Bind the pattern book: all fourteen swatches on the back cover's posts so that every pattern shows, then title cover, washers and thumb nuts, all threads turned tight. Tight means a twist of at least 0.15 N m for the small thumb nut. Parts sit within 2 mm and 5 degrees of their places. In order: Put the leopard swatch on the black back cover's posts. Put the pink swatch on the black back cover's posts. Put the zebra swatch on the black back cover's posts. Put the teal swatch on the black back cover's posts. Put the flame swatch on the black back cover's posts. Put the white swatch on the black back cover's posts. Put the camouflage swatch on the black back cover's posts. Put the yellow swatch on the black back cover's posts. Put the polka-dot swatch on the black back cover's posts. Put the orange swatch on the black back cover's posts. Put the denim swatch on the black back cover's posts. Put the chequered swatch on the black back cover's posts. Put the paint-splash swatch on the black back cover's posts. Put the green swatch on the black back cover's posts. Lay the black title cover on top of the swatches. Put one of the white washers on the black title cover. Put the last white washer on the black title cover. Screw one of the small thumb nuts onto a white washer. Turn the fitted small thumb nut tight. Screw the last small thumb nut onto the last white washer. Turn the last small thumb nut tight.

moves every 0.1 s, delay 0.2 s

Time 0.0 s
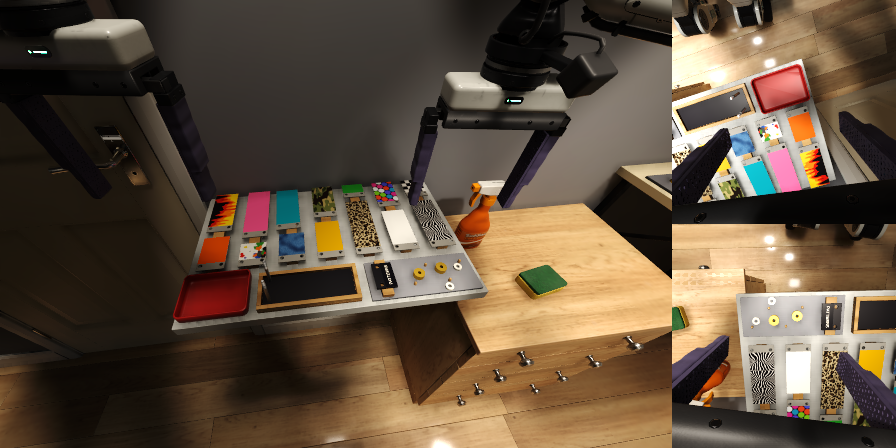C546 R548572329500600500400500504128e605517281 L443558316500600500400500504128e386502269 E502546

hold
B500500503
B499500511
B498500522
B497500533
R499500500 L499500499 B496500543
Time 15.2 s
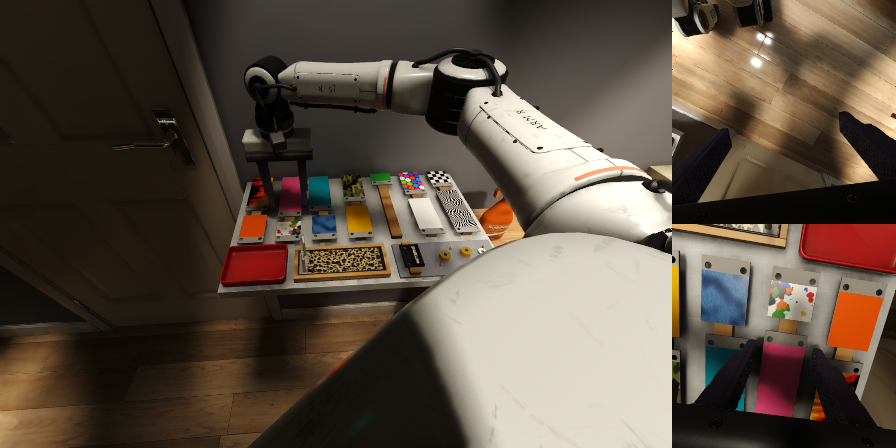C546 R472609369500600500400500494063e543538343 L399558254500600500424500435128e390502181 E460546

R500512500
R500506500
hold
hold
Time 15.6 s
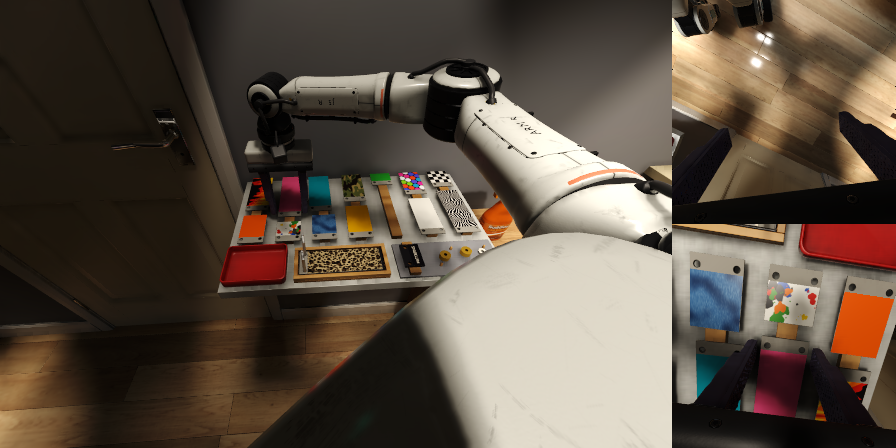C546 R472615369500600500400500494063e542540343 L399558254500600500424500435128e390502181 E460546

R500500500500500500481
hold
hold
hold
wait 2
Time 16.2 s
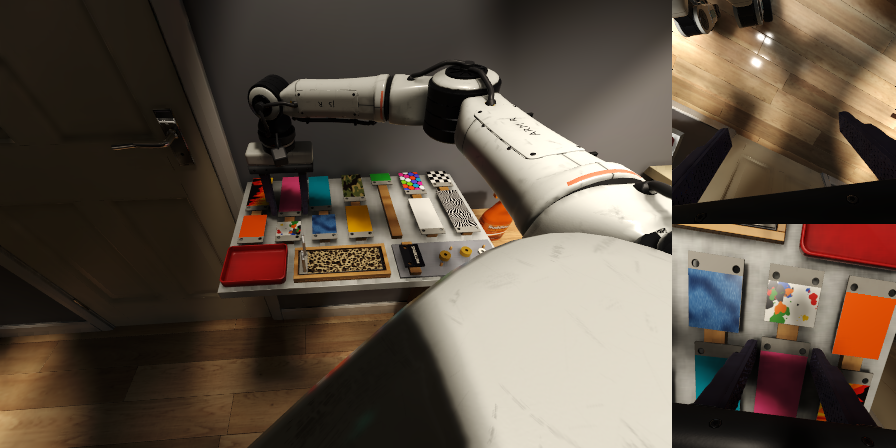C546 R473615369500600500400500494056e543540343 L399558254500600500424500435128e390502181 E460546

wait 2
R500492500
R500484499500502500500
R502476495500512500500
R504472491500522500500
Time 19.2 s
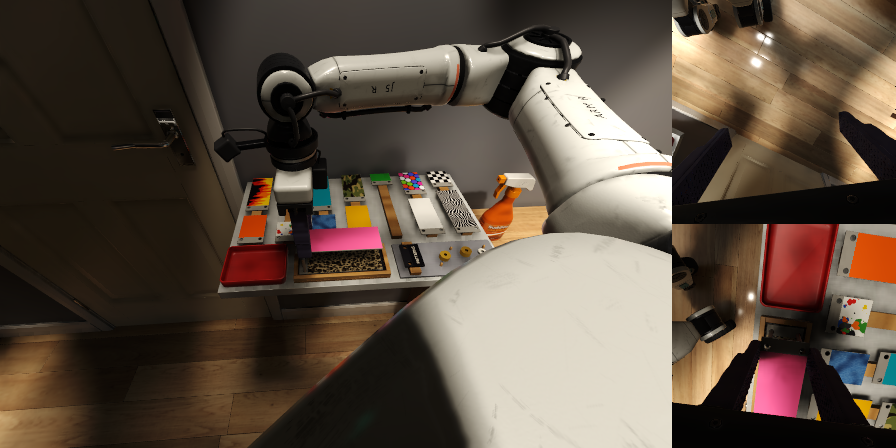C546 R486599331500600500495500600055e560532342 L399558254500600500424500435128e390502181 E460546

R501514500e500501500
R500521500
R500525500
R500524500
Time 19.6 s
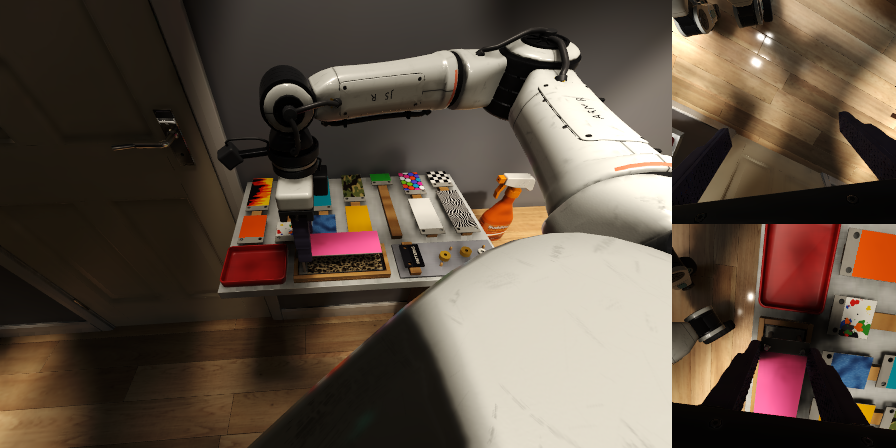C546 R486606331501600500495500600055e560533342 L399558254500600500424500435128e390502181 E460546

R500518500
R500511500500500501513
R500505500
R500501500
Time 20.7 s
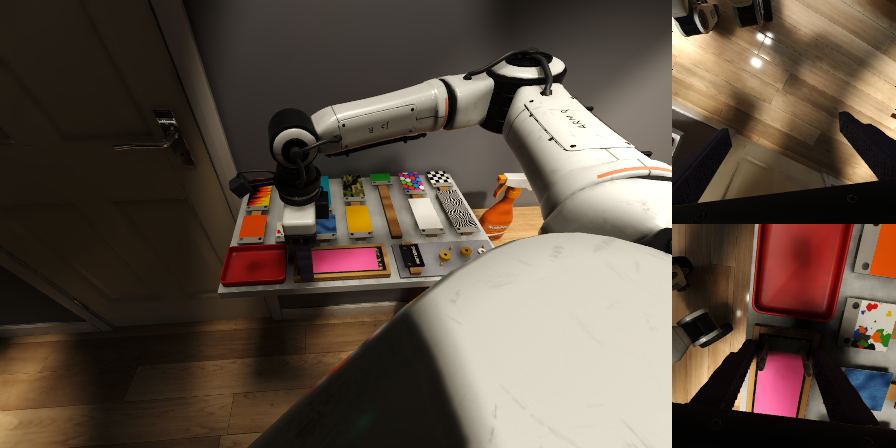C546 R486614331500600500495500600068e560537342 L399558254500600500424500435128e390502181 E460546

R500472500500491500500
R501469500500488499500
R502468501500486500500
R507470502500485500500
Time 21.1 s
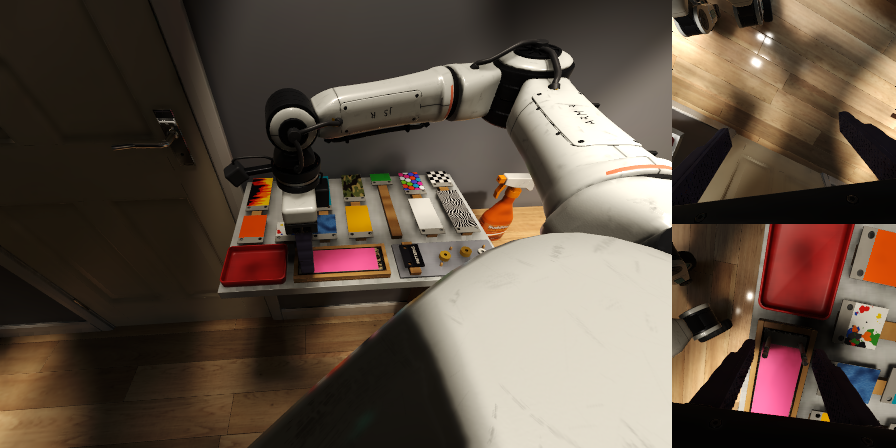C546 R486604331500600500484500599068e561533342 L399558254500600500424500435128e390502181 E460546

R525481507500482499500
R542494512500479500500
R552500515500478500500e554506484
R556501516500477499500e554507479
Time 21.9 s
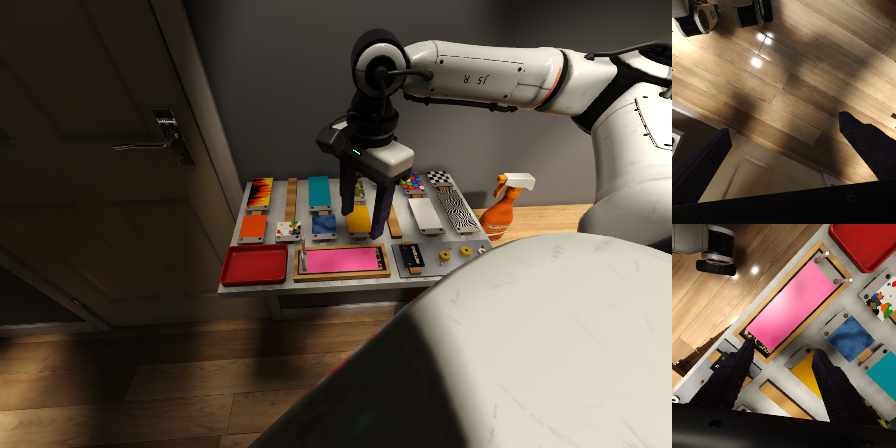C546 R519595340499600500430499571068e596536327 L399558254500600500424500435128e390502181 E460546

R557502516500476499500
R557502516500477499500
R556507516500477499500
R554513516500477499500
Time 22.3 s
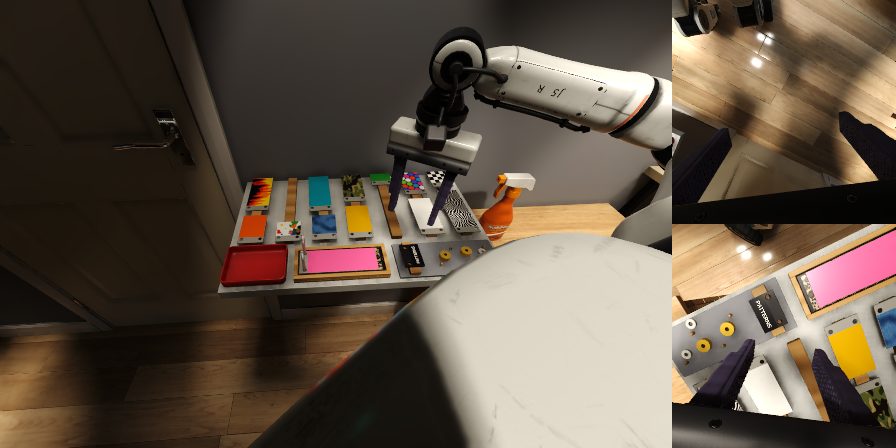C546 R547595348499600500407499537068e612541311 L399558254500600500424500435128e390503181 E460546

R551521515500477499500e514509474
R545526514501479499500
R534523510501485499500
R523516506501490499500
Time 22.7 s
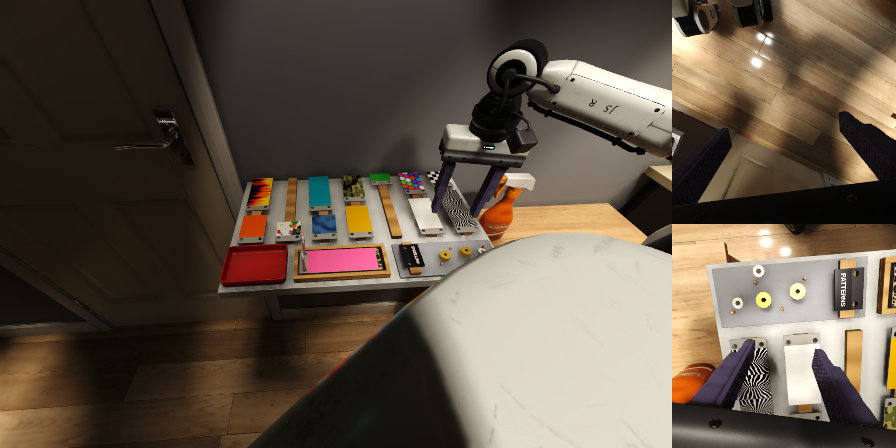C546 R570604354499600499400499504068e620545298 L399558254500600500424500435128e390502181 E460546

R511508503501495499500
R503503501
R500500501500500499500
hold
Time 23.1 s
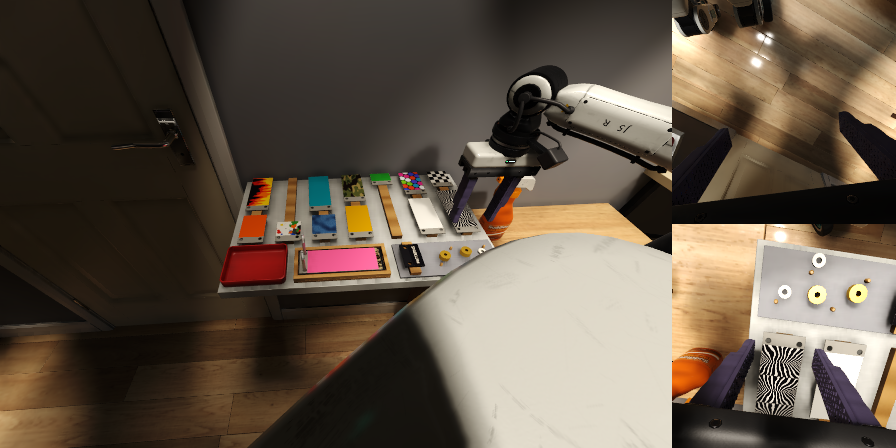C546 R576608356500600500400500494068e621545295 L399558254500600500424500435128e390502181 E460546

R500501500
R500509500
R500516500500499500500
R499516500
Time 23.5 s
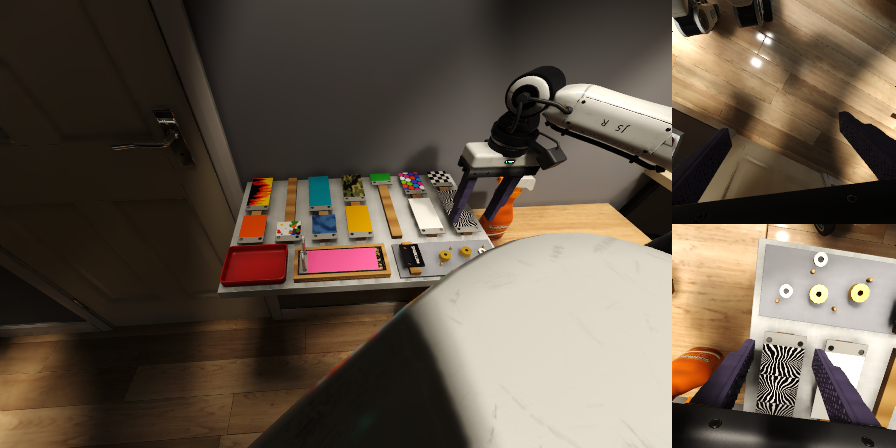C546 R576610356500600500400500494068e621545296 L399558254500600500424500435128e390502181 E460546

R499512500
R500506500
hold
hold
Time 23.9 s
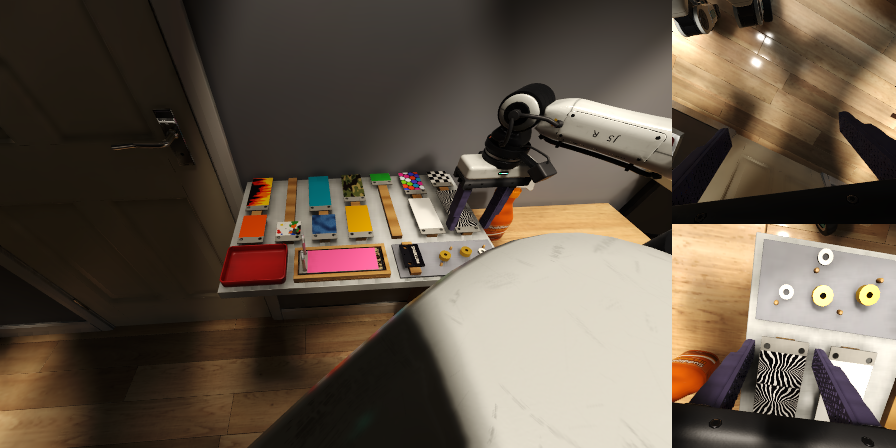C546 R576615356500600500400500493068e621544296 L399558254500600500424500435128e390502181 E460546

R500500500500500500476
hold
hold
hold
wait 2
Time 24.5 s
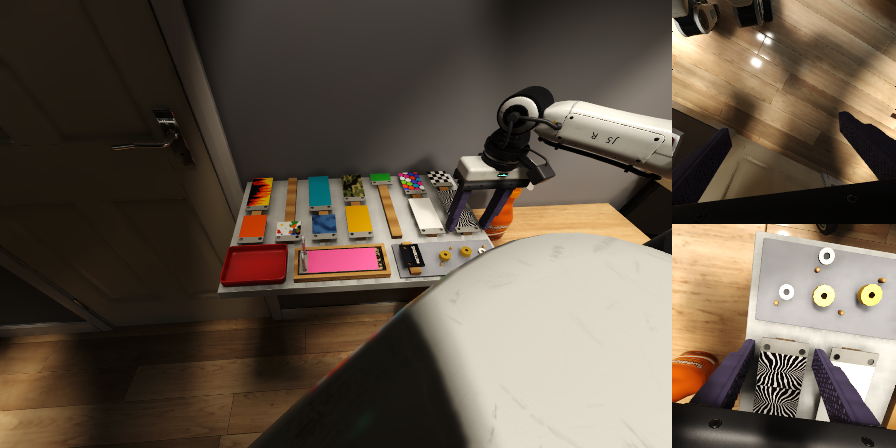C546 R576615356500600500400500493055e621544296 L399558254500600500424500435128e390502181 E460546

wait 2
R500491500
R498482499500502500500e499504501
R486475496500510500500
R472471492500518500500
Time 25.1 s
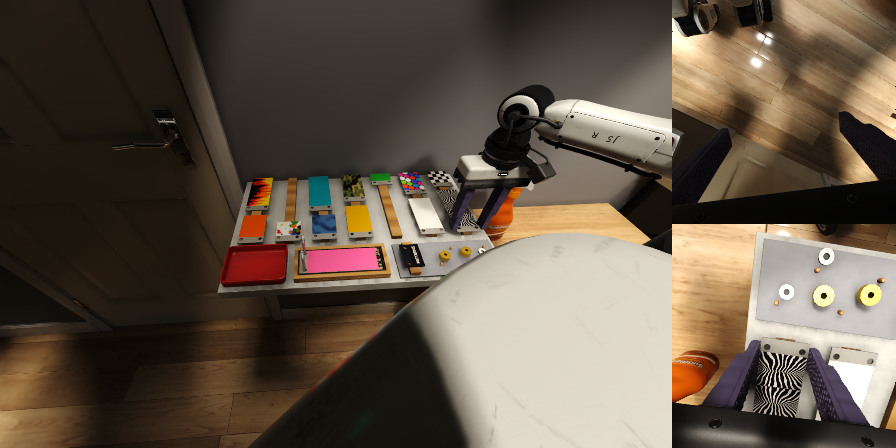C546 R576613356500600500400500494055e621545296 L399558254500600500424500435128e390502181 E460546

R461469489500523500500
R454470487500527500500
R448480485499529501500
R444491484499529501500
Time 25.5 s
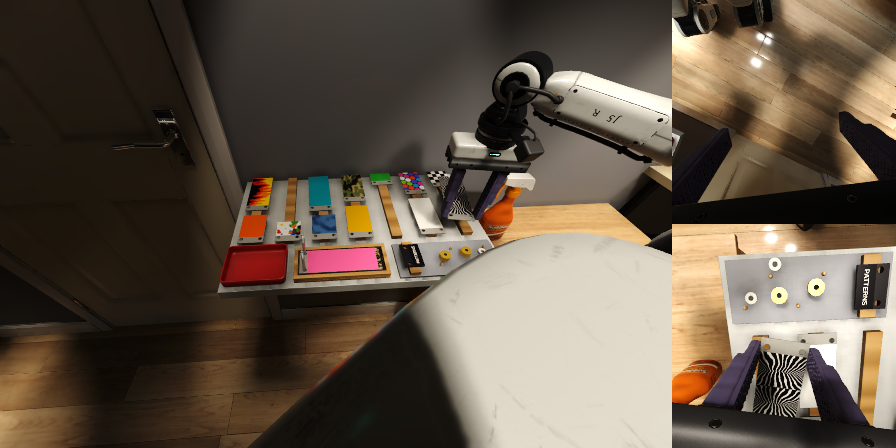C546 R562600352501600501403500523055e617543304 L399558254500600500424500435128e390502181 E460546

R443497484500529501500
R442500484500528501500
R442501483500528501500
R442501483500528501500e459486533
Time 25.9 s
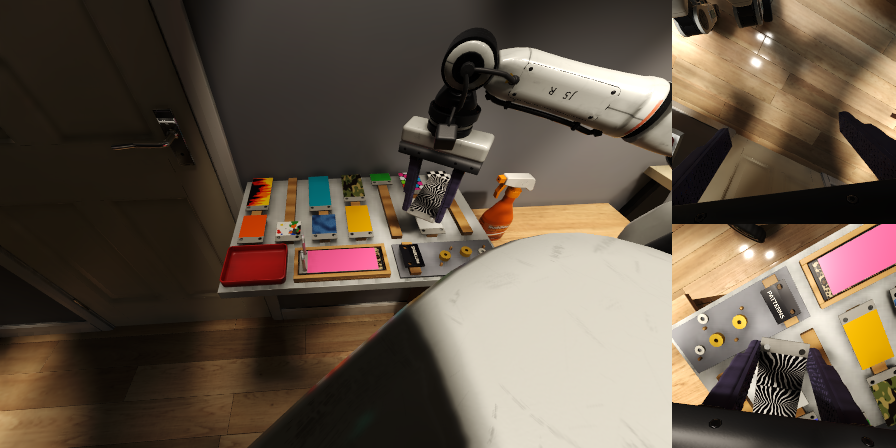C546 R538595345501600501422500563055e604539320 L399558254500600500424500435128e390502181 E460546

R442501484500528501500
R443501485500529501500
R444502484500528501500
R446501485500526502500
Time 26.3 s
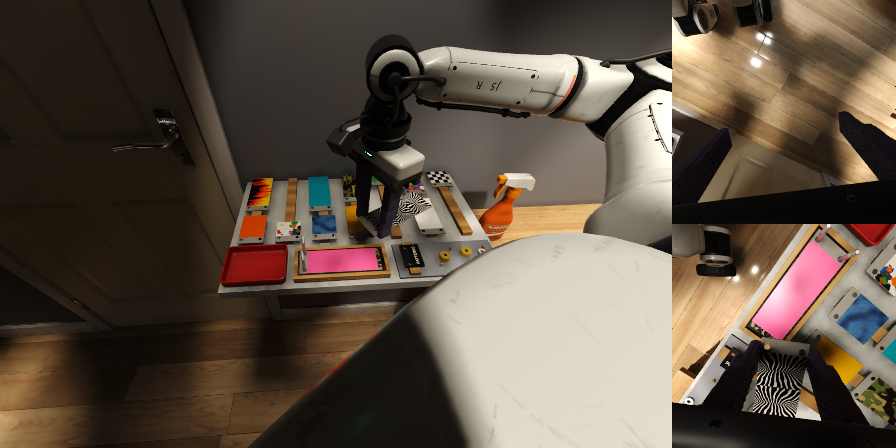C546 R512596338502600500456500590055e583533335 L399558254500600500424500435128e390502181 E460546

R458500488500521502500
R472500492500514501500
R486501497500507501500
hold
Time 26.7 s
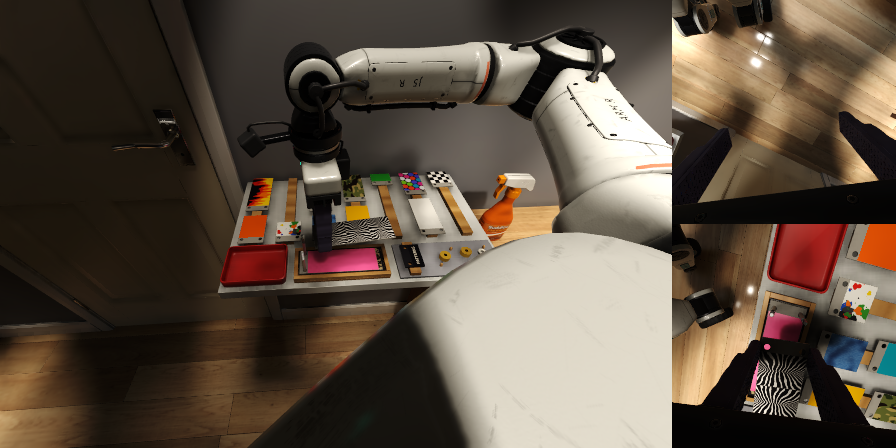C546 R491596332501600500489500599055e564531341 L399558254500600500424500435128e390502181 E460546

hold
hold
R496502500e495496500
R492504499
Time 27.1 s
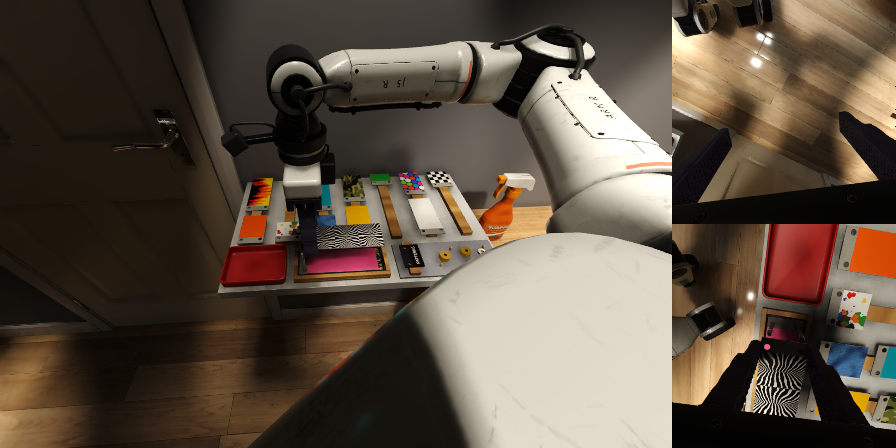C546 R489597331500600500493500600055e563531341 L399558254500600500424500435128e390502181 E460546

R493504499
R496504500
R498505500
R499505500
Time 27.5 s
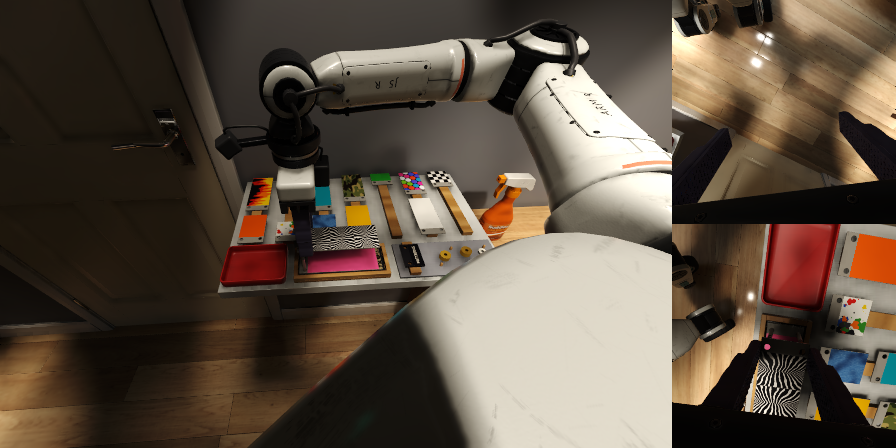C546 R486598331500600500493500600055e561530341 L399558254500600500424500435128e390502181 E460546

R500505500
R500506500
R500513500
R500521500
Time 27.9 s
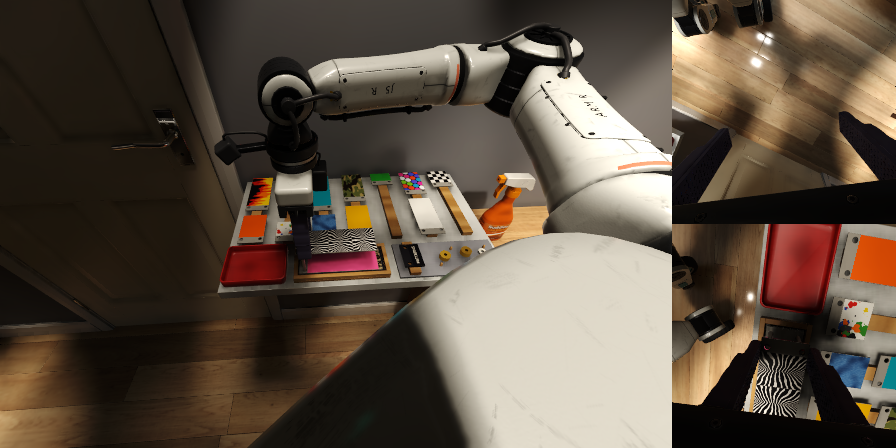C546 R486600331500600500493500600055e560531342 L399558254500600500424500435128e390502181 E460546

R500525500
R500524500
R500518500
R501511500500500500513
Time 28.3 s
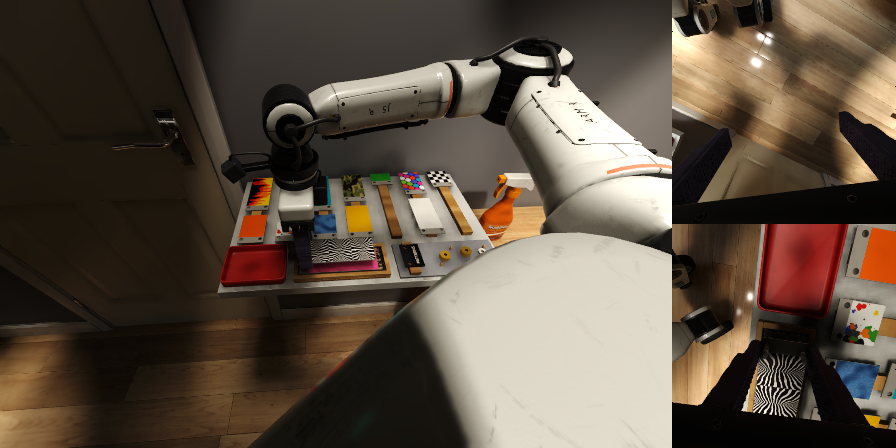C546 R486611331500600500493500600055e560535342 L399558254500600500424500435128e390502181 E460546

R500505500
hold
hold
hold
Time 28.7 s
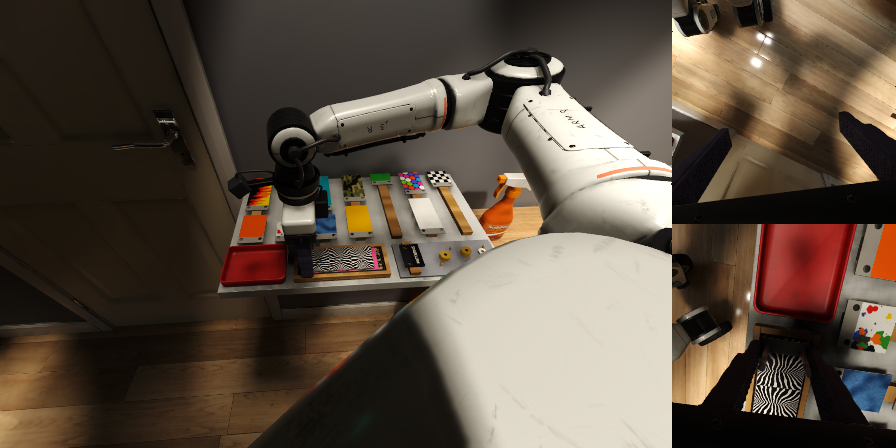C546 R486614331500600500493500600055e560537342 L399558254500600500424500435128e390502181 E460546

hold
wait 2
R500490501500497500500
R500480501500492500500
R500473500500486500500
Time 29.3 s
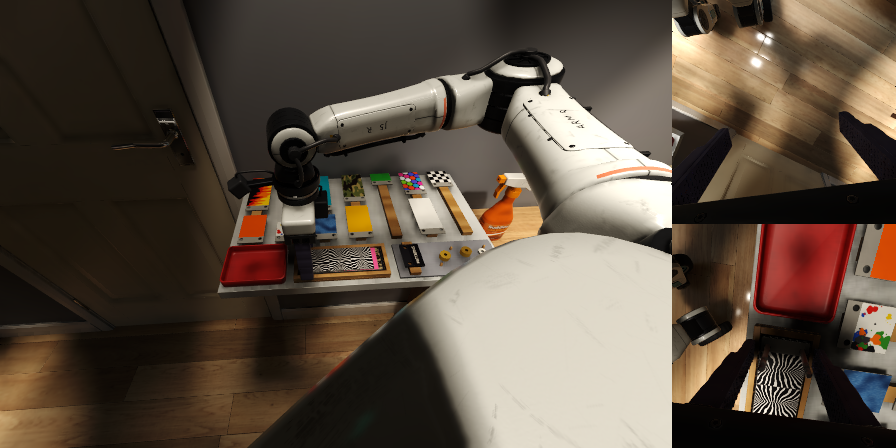C546 R486612331500600500491500600068e560536342 L399558254500600500424500435128e390502181 E460546

R501469500500480500500
R500468502500477500500
R500471507500475500500e499486498
R502482523500472499500
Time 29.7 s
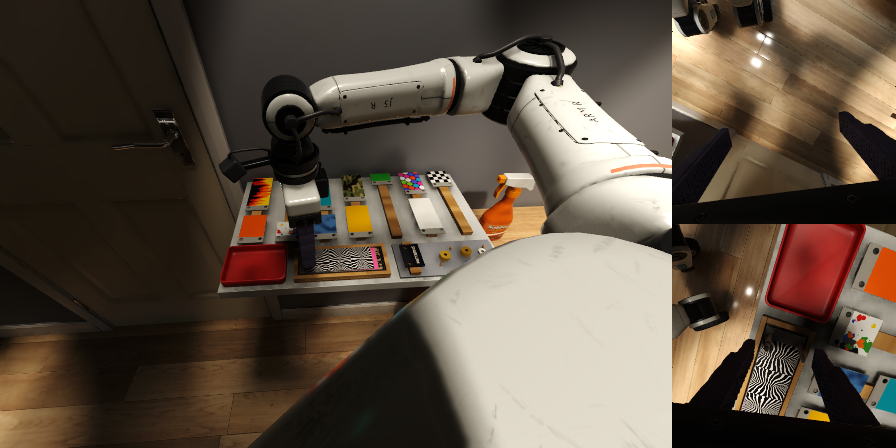C546 R486601331500600500468500595068e561532342 L399558254500600500424500435128e390502181 E460546

R504494539500469499500
R506502547500467500500
R506503549500466500500
R505505549501466500500
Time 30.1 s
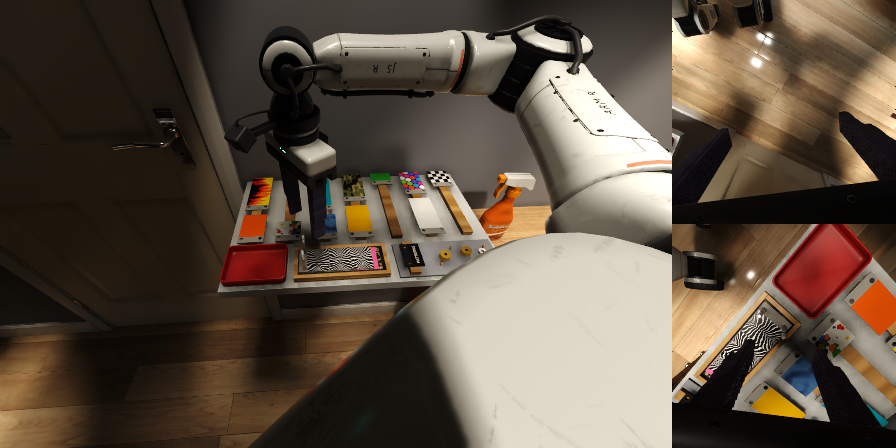C546 R487594344500600500430500571068e563530341 L399558254500600500424500435128e390502181 E460546

R504509547501467500500
R504519542501467500500
R503528535501468500500
R502527525501475500500
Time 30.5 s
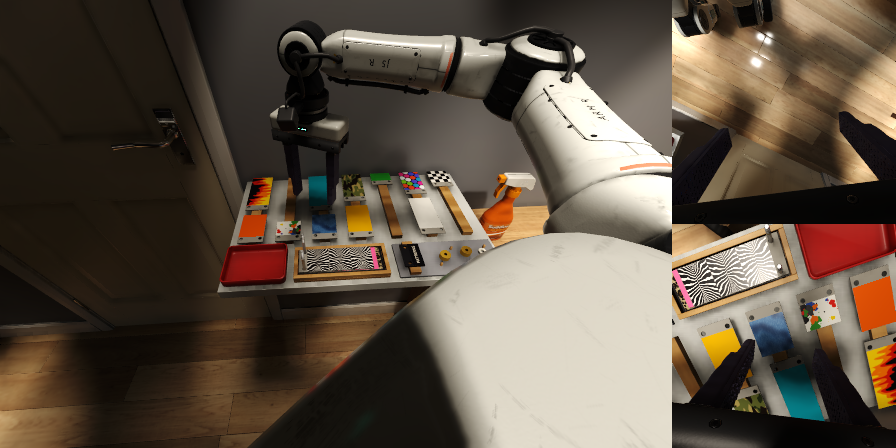C546 R490597365500600499404500528068e561534342 L399558254500600500424500435128e390502181 E460546

R501521515501483500500e495505501
R501512507501492500500
R500504502501498500500
R500501500
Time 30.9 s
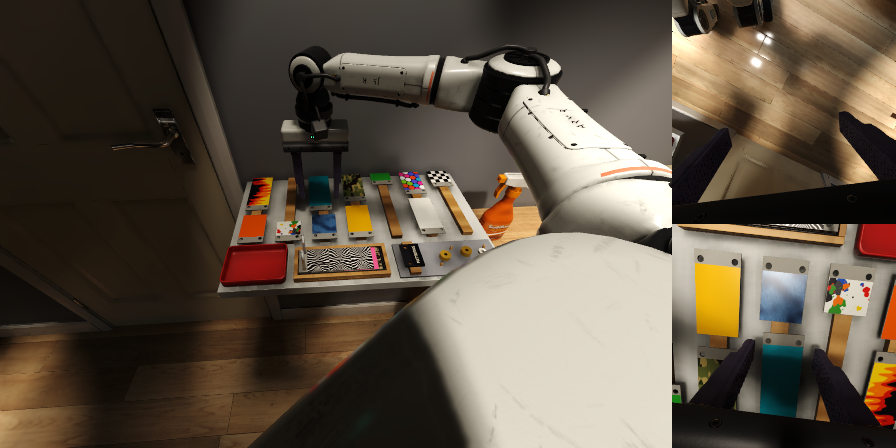C546 R491608374500600499400500494068e558537342 L399558254500600500424500435128e390502181 E460546

hold
R500501500
R500508499500499500500
R500516498500497500500
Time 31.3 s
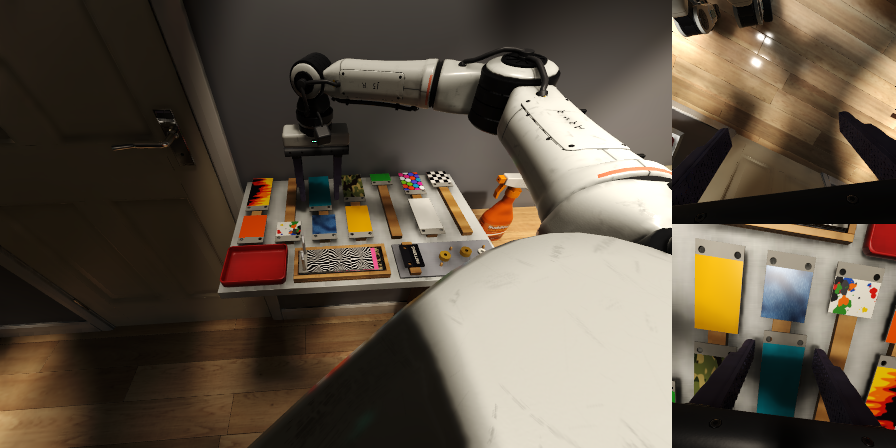C546 R491609375500600500400500494068e558537342 L399558254500600500424500435128e390502181 E460546

R500516499
R500512500
R500506500
R500502500
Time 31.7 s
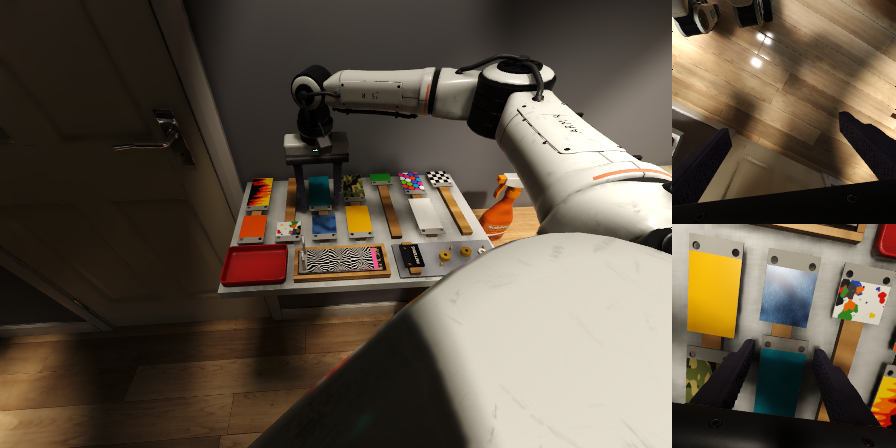C546 R491614374500600500400500491068e558540342 L399558254500600500424500435128e390502181 E460546

hold
R500500500500500500476
hold
hold
hold
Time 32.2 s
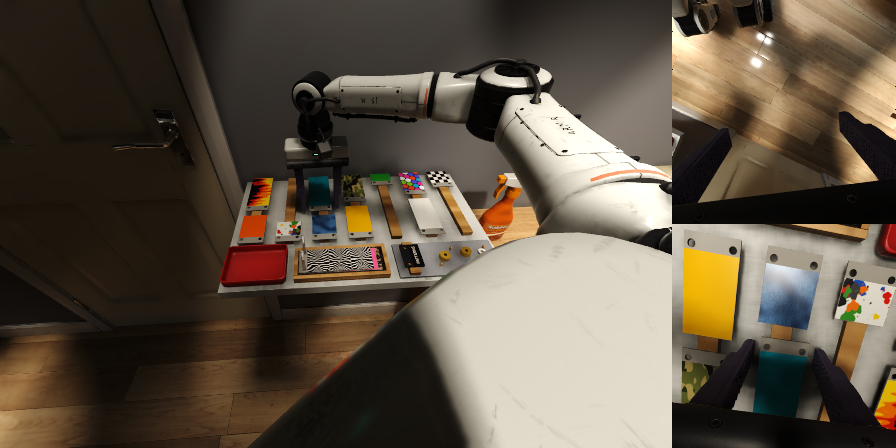C546 R491616374500600500400500491068e558540342 L399558254500600500424500435128e390502181 E460546

hold
hold
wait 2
R500492500
R500483499500502500500
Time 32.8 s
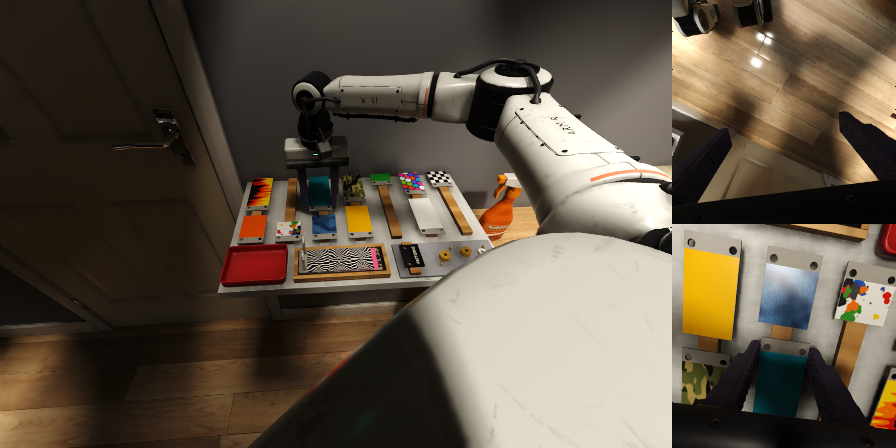C546 R491616374500600500400500491055e558540342 L399558254500600500424500435128e390502181 E460546

R500476494500512500500
R500472489500522500500
R500471485500528500500
R500474481500531500500
